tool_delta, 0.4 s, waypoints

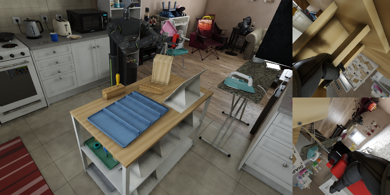R 319 441 1501, 81 7 -59, 58 12 81, 29, tips 11 0 106, 23 46 100, 4 38 100, -12 39 99, -25 49 90. L 278 712 1580, 92 1 -40, 40 -12 91, 0, tips 17 -64 75, 20 -49 101, 5 -30 73, -9 -21 61, -24 -89 85. Base. Camera 1646, 4 57 82, 100 -7 0

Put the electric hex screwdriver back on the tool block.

R478494498501500500485t499523502i493486493m501494495r503492495l504493497 L501501501500499498500t507488476i497514495m500505490r500504492l500500500 B500500500
